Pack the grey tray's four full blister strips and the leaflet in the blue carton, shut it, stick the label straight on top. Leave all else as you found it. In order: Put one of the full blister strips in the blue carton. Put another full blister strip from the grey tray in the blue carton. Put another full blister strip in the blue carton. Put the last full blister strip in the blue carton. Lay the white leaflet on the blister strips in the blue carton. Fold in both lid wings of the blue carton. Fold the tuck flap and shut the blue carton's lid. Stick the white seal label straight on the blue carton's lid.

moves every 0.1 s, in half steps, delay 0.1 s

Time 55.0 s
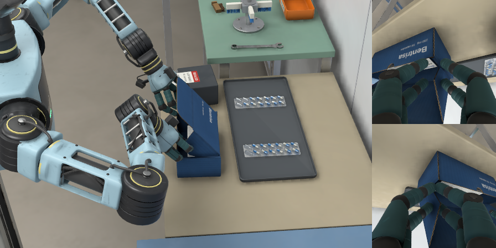C539 R488769549550582528452500588000t519496631i519509630m481508631r481491631e469716458 L487769596551582474545500589017t519517631i519484631m481483631r481519631e411696663

hold
L492492501
L486482503e486504505
L475464508500502502500e465508515
L463448513502506504500t500495500i500504500m500505500r500494500e451500519
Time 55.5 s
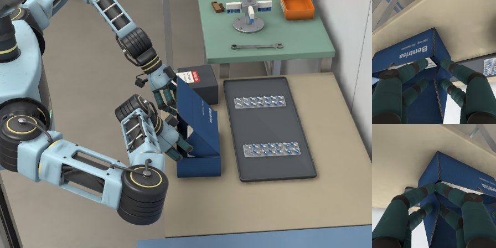C539 R488769549551582528452500588000t519496631i519509630m481508631r481491631e469716458 L486767596551582474545500589017t519517631i519483631m481483631r481518631e408696664

L449430513505516510500r500495500
L436414506508530517500
L431400490513546529500t500496499i500504499m500504499r500495499
L435392474515560537500t500499500i500501500m500501500r500499500
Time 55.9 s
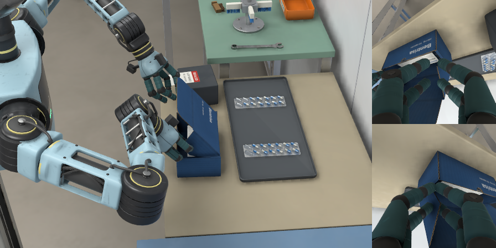C539 R488769549550582528452500588000t519496631i519509630m481508631r481492631e469716458 L477755598543586472554501584009t519512631i519487631m481487631r481513631e399694666

L462388455518570545500
L493390440520576548500t500501500
L533402423521580550500
L562420410521582550500
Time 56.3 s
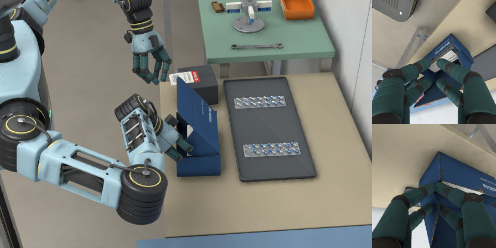C539 R488769549551582528452500588000t519496631i519509630m481508631r481492631e469716458 L471737592508596472581510557007t519512631i519488631m481488631r481512631e415682657

R500500498 L585450398519580549500
L593480393518574547500
L585508398516562539500
L568526411513550529500
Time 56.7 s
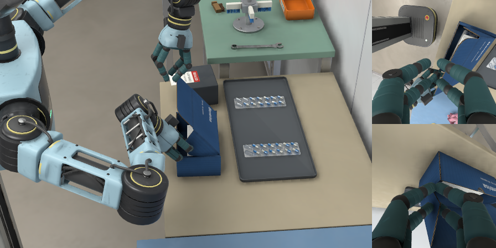C539 R489769549551582528452500588000t519496631i519509630m481508631r481492630e469716458 L485729577470595488593532518008t519512631i519488631m481488631r481512631e443680625

L540530436508534517500
L518524460505520510500
L505514484
hold
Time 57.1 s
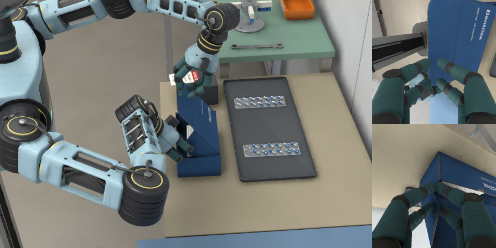C539 R489769548551582528452500588000t519496631i519509630m481508631r481492630e469716458 L493733566457590499590543502008t519512631i519488631m481488631r481512631e450686605

L498502500
hold
hold
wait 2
R498500502 L498500504
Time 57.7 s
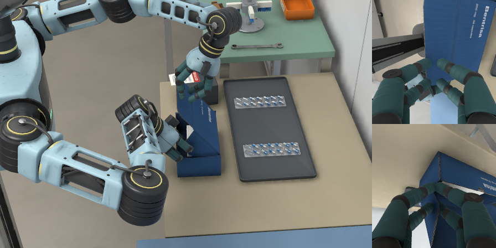C539 R489769548550582528452500588000t519496631i519509630m481508631r481492630e469716458 L493734566458591499591542502008t519512631i519488631m481488631r481512631e450687605

hold
hold
R498500502 L496500502
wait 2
L492502503
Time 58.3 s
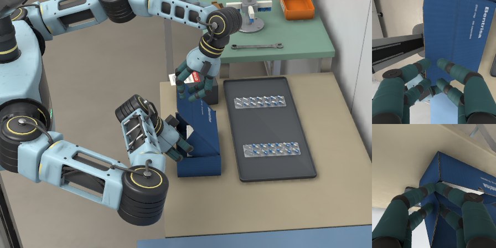C539 R489769548550582528452500588000t519496631i519509630m481508631r481492630e469716458 L493734566458591499591542502008t519512631i519488631m481488631r481512631e450687605

L486506503
L476512504498500500500
Rt500501499i500497499 L468518507
Rt500498500i500499500m500498499r500501499 L466520505
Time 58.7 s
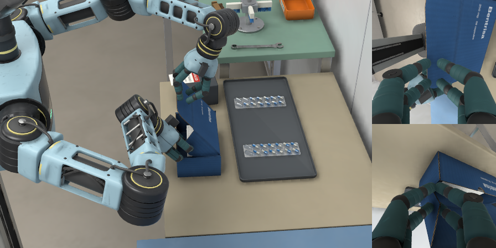C539 R489769548550582528452500588000t519496631i519509630m481508631r481492630e469716458 L490736566458591499591542502008t519512631i519488631m481488631r481512631e449686609

Rt500491500i500505500m500504500r500496500 L468520505e495494531
Rt500488501i500508501m500507501r500493501 L474518502
Ri500508501m500508501r500492501 L478516502
R494494499m500506500 L484514501
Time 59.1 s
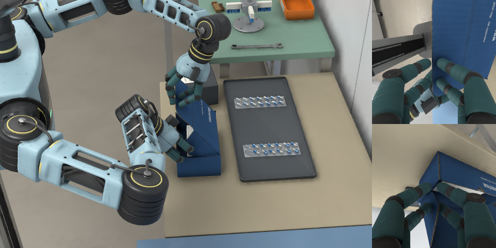C539 R489769549550582528452500588013t519485631i519515631m481513631r481487631e469716458 L486739567458591499591542502008t519512631i519488631m481488631r481512631e448685614

R488484495t500498500m500503500r500497500 L486510501
R481472488500496500500i500501500 L490506501
R476464478500488500500
R476464462500468500500t500501500i500499500 L496502500
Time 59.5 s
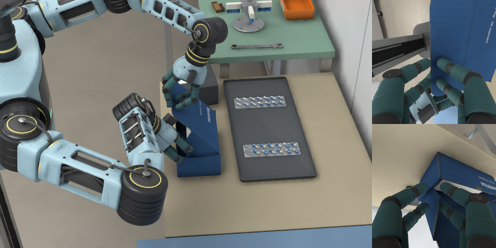C539 R486765547550582529450500587017t519483631i519517631m481516631r481484631e468714455 L484741567457590499590543501008t519512631i519488631m481488631r481512631e448686616

R479472448498450500500
R492482436500438502500
R508490437505438506500t500506500i500495500m500495500r500505500 L496500500
R542498454516458517500 L496500500500500498500
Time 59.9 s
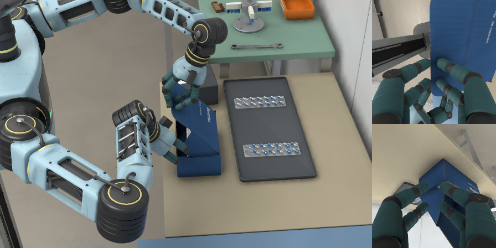C539 R484762537537582543425499567014t519485631i519516631m481516631r481484631e457709438 L484741567457590499590543501008t519512631i519488631m481488631r481512631e448686616

R578502475525482528500t500506500i500495500m500495500r500505500
R610506496532506543500t500506500i500495500m500495500r500505500 L496502502
R629508510539520557500t500506500i500495500m500495500r500505500 L496502504500500498500
R635512524546528566500t500505500i500495500m500495500r500505500 L496502502
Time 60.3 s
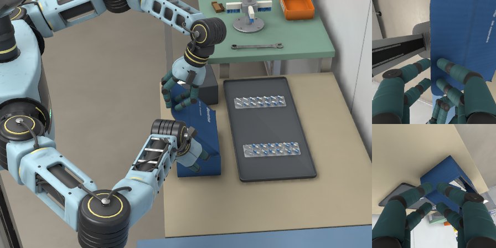C539 R500763535516580558426471561001t519493631i519510631m481509631r481490631e455710436 L484741567458591499591542501008t519512631i519488631m481488631r481512631e448685616

R632516534551532572500i500495500m500495500r500505500 L496502502500500498500
R619526553551532574500t500503499i500496499m500497499r500503499e561560599 L494502503500500498500
R601536569549532572500t500505498i500494498m500494498r500505498 L494502503
R568546586544530566500 L494502503500500496500
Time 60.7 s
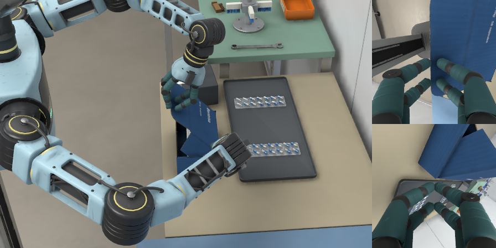C539 R522767543497563578460428557000t519495632i519508632m481507631r481493631e465719451 L484742567460591499591540502008t519512631i519488631m481488631r481512631e447685617

R535550595540526559500i500494497r500505498
R499550597530520545500m500495498 L494502501
R476546591521516532500 L494502501500500498500
R465536576512510519500 L494502501500500496500
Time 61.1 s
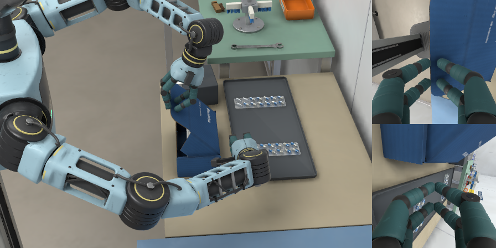C539 R525774558492545589491411544000t519495631i519508631m481506631r481493631e468730467 L483742567461592499592539501008t519512631i519487631m481488631r481512631e447685618

R463526558 L494502501499500494500i500501501
R471514535t500503498e499508512 L492506501501500486500
R480506518i500495498e500502504 L488512501500500476500
Re502498502 L482518502501500464500
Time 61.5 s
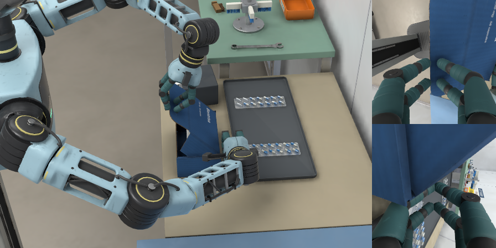C539 R521778566492542590496409542000t519495631i519507631m481506631r481493631e468733470 L482743567468595499595532502008t519512631i519487632m481488631r481512631e446683621

R492500503 L478522502500500454500
Rt500505498i500493497m500493497r500507497 L476524502501500446500
Rt500506498i500491496m500491496r500509496 L476528500499500444500i500502499
Rt500507497i500489495m500489495r500511495 L478530500499500442500
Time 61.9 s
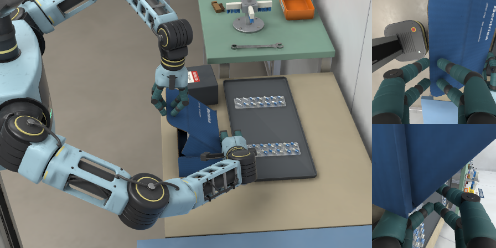C539 R520778566492542590496409542000t518495631i519507631m481506631r481494631e468733470 L480747567497600500600503502010t519512631i519486632m481486631r481512631e440678630

Rt500509496i500487494m500488494r500512494 L480532500499500442500i500504498m500502500
Rt500510495i500485493m500486493r500514493 L482532500501500442500
Rt500511495i500484492m500485492r500515492 L484532499501500444500m500503499
Ri500483492m500484492r500516492 L488532499501500444500
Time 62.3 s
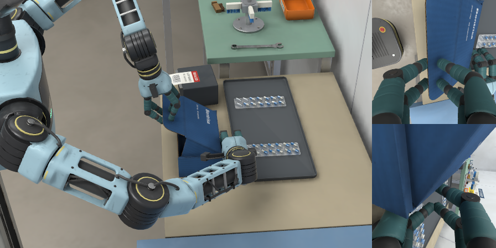C539 R520778566492542590496409542000t518496631i519507631m481505631r481494631e468733470 L478753567531595501595469502008t519512631i519488631m481488631r481512631e435673633

L492532501499500444500m500501499e503488484
L498532500499500444500i500502499
L502532498499500444500i500499500m500499500
Rt500509496i500486493m500487493r500513494 L510530497499500450500
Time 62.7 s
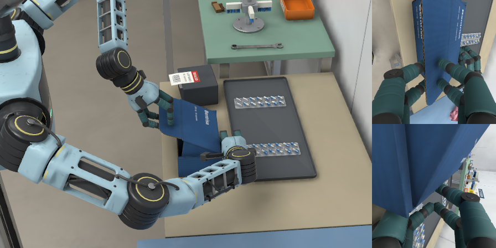C539 R520778566492543590496409542000t518496631i519507631m481505631r481494631e468733470 L478758567561579501579439502006t519512631i519490630m481489630r481512631e437673630

R498498500i500485493 L516524497500500456500
Rt500509495r500513493 L522512498499500470500t500500501i500499501e522522476
Rt500506497i500490496m500491496r500509496 L522502500500500482500t500504500i500496500m500496500r500504500e511510485
Rt500505498i500492497m500493497r500507497 L520492500499500492500t500504500i500496500e501500494
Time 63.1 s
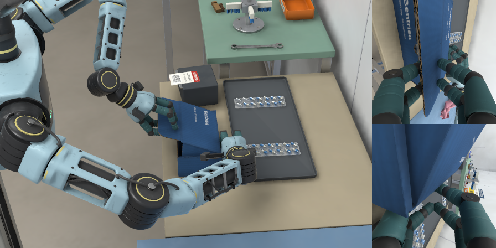C539 R520778566492543590496409542000t518496631i519507631m481505631r481494631e468733470 L482761567575566501566424502009t519513631i519488631m481487631r481513631e441677625

L518486502500500496500t500506500i500494500m500494500r500506500
L514484501t500505500i500494500m500494500r500505500
L512486501t500505500i500494500m500494500r500506500
L510486501t500508500i500491500m500492500r500508500
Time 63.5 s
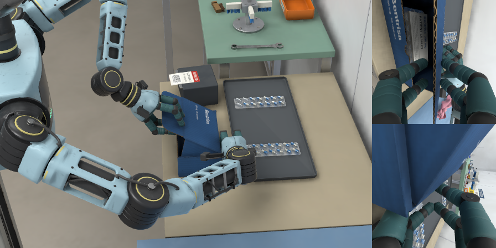C539 R520778566492543590496409542000t518496631i519507632m481506631r481494631e468733470 L485759567577564501564423502022t519519631i519481631m481481631r481519631e441676626

L510486501t500505500i500494500m500495500r500505500
L512488501500500504500t500509500i500491500m500491500r500509500
L514494501501500512500t500505500i500495500m500494500r500505500
L518502500500500524500t500510500i500489500m500489500r500511500
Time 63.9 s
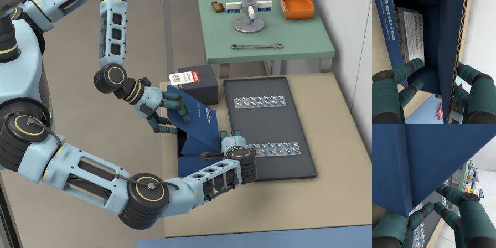C539 R520778566492543590496409542000t518496631i519507632m481506631r481494631e468733470 L487757567576565501565424502037t519527631i519474631m481474631r481526631e440675627

L522510502499500536500
L526514502500500548500e494492503
L528516501499500554500i500497500e500496496
L528516497499500554500e509510491
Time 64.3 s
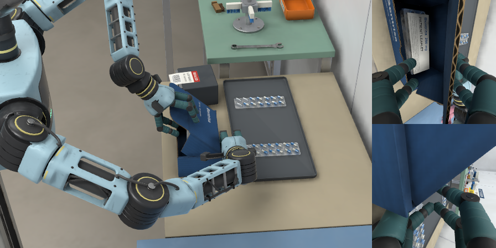C539 R520778566492543590496410542000t518496631i519507632m481506631r481494631e468733470 L491760567559581502581441502053t519535631i519465631m481466631r481535631e439674628

L526518498497500551500e517526492
L520516498498502540500
L512512499497502530500
Rt500506497i500490495m500491496r500509496 L504506500
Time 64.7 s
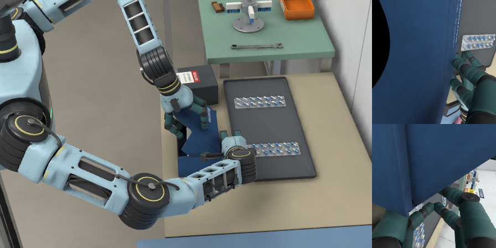C539 R520778566492543590496410542000t518496631i519507632m481506631r481494631e468733470 L495763567532595500595468502054t519535631i519465631m481465631r481536631e441677626

Ri500491496m500492496r500508496
Rt500507497i500489495m500490495r500509496
Rt500508496i500488494m500489494r500511494
Rt500509495i500486493m500487493r500513493
Rt500511495i500484492m500485492r500515492
Ri500483491m500484492r500515492 L498502502
Rt501511495 L494494503502500502500t500500499
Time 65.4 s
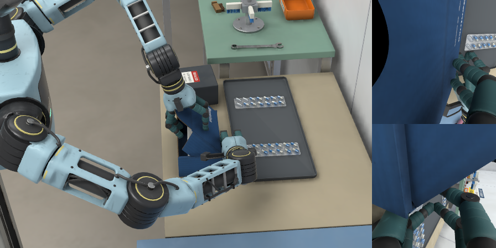C539 R520778566492543590496410542000t518496631i519507631m481505631r481494631e468733470 L495763567530595499595470502054t519536631i519465631m481465631r481536631e442678626

L486482503501500506500
L476466504501500508500
L466450505501500514500
Rt500507496i500488494m500489495r500511495 L460438504500500520500t500495500i500505500m500505500r500495499
